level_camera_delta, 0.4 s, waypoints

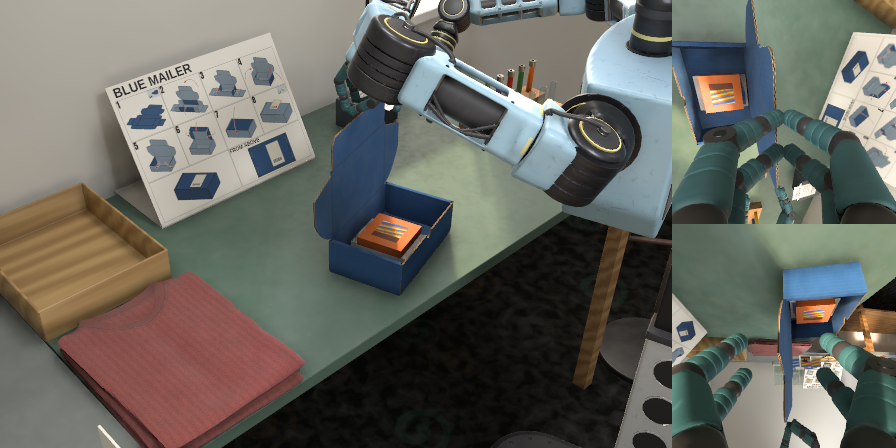R 156 801 1543, -42 68 -60, 82 -1 -58, 63, tips 19 -40 131, 19 40 131, -19 40 131, -19 -40 131. L 35 688 1345, -30 94 17, -81 -34 47, 0, tips 19 6 130, 19 -7 131, -19 -7 130, -19 6 130. Base. Camera 1807, 0 58 82, 100 0 0

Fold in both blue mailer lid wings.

R500500500500500500474t500512499i500487499m500487499r500513499 L501529499t500497499i500503499m500503499r500496499
